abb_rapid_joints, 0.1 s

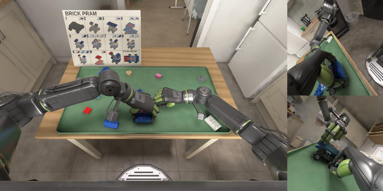R joints 30 36 -49 78 133 -59 -98, 425 -54 33, 0 70 -71, 1 71 70, 4, tips 15 33 125, 16 60 125, 6 44 74, -10 40 66, -21 39 60. L joints 57 35 -75 115 75 -60 -18, 345 -1 82, 0 -1 -100, 2 100 -1, 57, tips 16 -8 124, 24 -80 125, 7 -80 124, -10 -43 56, -22 -41 51. Torso joints 457. Base. Head 0 55. Camera 92 0 595, 57 0 -82, 0 -100 0
T_ROB_R: MoveAbsJ [29.7,35.7,-48.8,78.3,133.1,-59.5,-98.2], vmax, fine, tool0;
T_ROB_R: g_MoveTo 3.8;
T_ROB_R: Set_thumb [15.1,33.1,124.5];
T_ROB_R: Set_index [15.6,60.0,125.4];
T_ROB_R: Set_middle [6.2,43.8,74.1];
T_ROB_R: Set_ring [-9.7,40.1,66.0];
T_ROB_R: Set_little [-21.5,39.1,59.5];
T_ROB_L: MoveAbsJ [57.1,34.6,-75.2,115.0,74.8,-60.4,-18.0], vmax, fine, tool0;
T_ROB_L: g_MoveTo 57.1;
T_ROB_L: Set_thumb [15.9,-7.9,124.1];
T_ROB_L: Set_index [23.7,-80.2,125.0];
T_ROB_L: Set_middle [6.8,-79.9,124.2];
T_ROB_L: Set_ring [-10.0,-42.9,55.6];
T_ROB_L: Set_little [-21.8,-41.3,50.7];
Set_torso [456.5];
Set_base [0.0,0.0,0.0];
Set_head [0.0,55.1];

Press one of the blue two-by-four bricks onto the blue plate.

T_ROB_R: MoveAbsJ [29.7,35.5,-49.0,77.8,132.8,-59.5,-98.2], vmax, fine, tool0;
T_ROB_R: g_MoveTo 0.4;
T_ROB_R: Set_thumb [14.8,33.7,124.0];
T_ROB_R: Set_index [16.5,53.4,124.0];
T_ROB_R: Set_middle [6.3,43.7,74.4];
T_ROB_R: Set_ring [-9.7,40.2,66.4];
T_ROB_R: Set_little [-21.1,39.2,59.8];
T_ROB_L: MoveAbsJ [56.0,34.4,-75.9,113.8,74.0,-59.6,-18.9], vmax, fine, tool0;
T_ROB_L: g_MoveTo 42.1;
T_ROB_L: Set_thumb [18.9,-52.9,112.5];
T_ROB_L: Set_index [21.6,-59.9,121.5];
T_ROB_L: Set_middle [5.9,-59.6,118.6];
T_ROB_L: Set_ring [-10.2,-43.2,55.4];
T_ROB_L: Set_little [-21.4,-41.3,50.7];
Set_base [0.0,0.1,0.0];
Set_head [0.1,55.0];
